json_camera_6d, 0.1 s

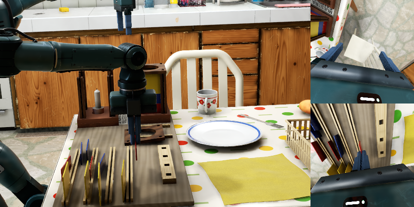R -50 88 1202, 4 96 29, 100 -6 6, 1. L -117 -281 1833, 4 96 29, -31 -26 91, 110. Base. Camera 532, -3 -96 -29
{"right": {"position": [-0.050, 0.088, 1.202], "rotation": [-0.069, -0.283, 0.957, 0.997, -0.057, 0.055], "gripper": 0.001}, "left": {"position": [-0.117, -0.281, 1.833], "rotation": [-0.949, 0.128, -0.287, -0.312, -0.261, 0.914], "gripper": 0.110}, "base": [0.000, 0.000, 0.000]}

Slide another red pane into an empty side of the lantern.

{"right": {"position": [-0.057, 0.051, 1.205], "rotation": [-0.130, -0.271, 0.954, 0.991, -0.072, 0.114], "gripper": 0.000}, "left": {"position": [-0.117, -0.281, 1.833], "rotation": [-0.949, 0.128, -0.287, -0.312, -0.261, 0.914], "gripper": 0.110}, "base": [0.000, 0.000, 0.000]}
